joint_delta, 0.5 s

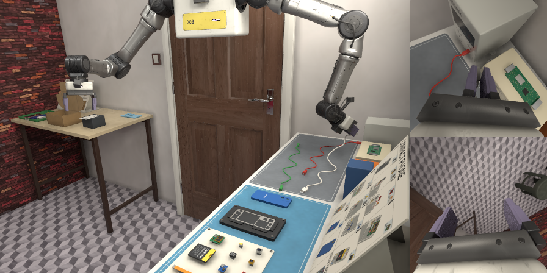R joints 12 41 -13 100 42 -91 142, 473 -395 278, 17 3 -98, 81 -57 12, 94. L joints -7 73 -78 89 35 -67 7, -35 627 117, -52 59 -62, 75 66 0, 11. Torso joints 678. Base. Camera 1325 576 523, -85 -41 -32, -42 91 -5

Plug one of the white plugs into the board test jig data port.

L574465477555239392365489
